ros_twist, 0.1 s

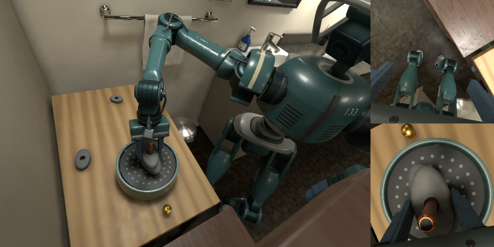R 328 -424 128, 23 18 -96, 61 -79 -1, 54. L 357 51 284, 0 0 -100, 0 -100 0, 110. Base. Camera 622 -310 640, -68 -7 -73, -32 92 20

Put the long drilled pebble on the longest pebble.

right_twist: {linear: {x: 0.000, y: 0.000, z: 0.005}, angular: {x: 0.02, y: 0.01, z: 0.00}}
right_gripper: {position: 0.072}
left_twist: {linear: {x: 0.000, y: 0.000, z: 0.000}, angular: {x: 0.00, y: 0.00, z: 0.00}}
left_gripper: {position: 0.110}
cmd_vel: {linear: {x: 0.000, y: 0.000}, angular: {z: 0.00}}
